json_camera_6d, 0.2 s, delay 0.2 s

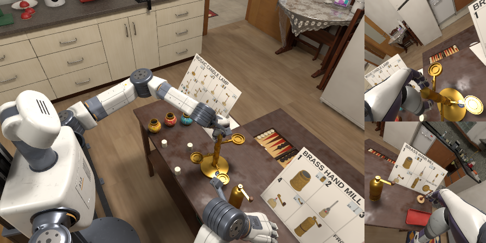R 189 321 708, 0 69 72, 98 -16 15, 96, tips 15 -12 123, 21 106 124, 4 106 125, -13 107 122, -28 104 102. L 158 67 1057, 1 70 71, -70 52 -50, 32, tips 15 -23 125, 24 -70 125, 6 -70 126, -10 -40 66, -22 -39 59. Base. Camera 1044, 0 -69 -72
{"right": {"position": [0.189, 0.321, 0.708], "rotation": [-0.214, -0.704, 0.677, 0.977, -0.156, 0.147], "gripper": 0.096, "thumb": [0.015, -0.012, 0.123], "index": [0.021, 0.106, 0.124], "middle": [0.004, 0.106, 0.125], "ring": [-0.013, 0.107, 0.122], "little": [-0.028, 0.104, 0.102]}, "left": {"position": [0.158, 0.067, 1.057], "rotation": [0.717, 0.493, -0.494, -0.697, 0.516, -0.497], "gripper": 0.032, "thumb": [0.015, -0.023, 0.125], "index": [0.024, -0.070, 0.125], "middle": [0.006, -0.070, 0.126], "ring": [-0.010, -0.040, 0.066], "little": [-0.022, -0.039, 0.059]}, "base": [0.000, 0.000, 0.000]}

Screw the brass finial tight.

{"right": {"position": [0.189, 0.321, 0.708], "rotation": [-0.214, -0.705, 0.676, 0.977, -0.155, 0.148], "gripper": 0.096, "thumb": [0.015, -0.012, 0.123], "index": [0.021, 0.106, 0.124], "middle": [0.004, 0.106, 0.125], "ring": [-0.013, 0.107, 0.122], "little": [-0.028, 0.104, 0.102]}, "left": {"position": [0.158, 0.066, 1.056], "rotation": [0.961, 0.195, -0.193, -0.275, 0.696, -0.663], "gripper": 0.007, "thumb": [0.015, -0.032, 0.125], "index": [0.024, -0.061, 0.125], "middle": [0.006, -0.065, 0.126], "ring": [-0.010, -0.040, 0.066], "little": [-0.022, -0.039, 0.059]}, "base": [0.000, 0.000, 0.000]}
